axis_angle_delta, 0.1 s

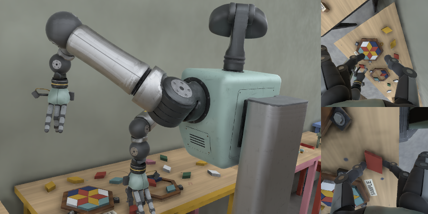R 333 118 22, 1 0 -100, -99 13 -1, 37, tips 0 -29 145, 23 100 131, 0 26 147, -23 102 130. L 582 320 302, 0 0 -100, 83 -55 0, 47, tips 0 34 145, 23 -103 129, 0 -31 147, -23 -103 129. Base. Camera -505 818 646, 72 -67 -20, -67 -74 10

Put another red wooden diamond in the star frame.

right position: 0.0 0.0 1.1; gripper: 2.0; thumb: 0.0 0.7 -0.2; index: 0.0 -0.3 0.2; middle: 0.0 -1.0 -0.3; ring: 0.0 -0.4 0.4
left position: 0.0 0.0 0.0; gripper: 4.7; thumb: 0.0 0.0 0.0; index: 0.0 0.0 0.0; middle: 0.0 0.0 0.0; ring: 0.0 0.0 0.0
base: 0.0 0.0 0.0
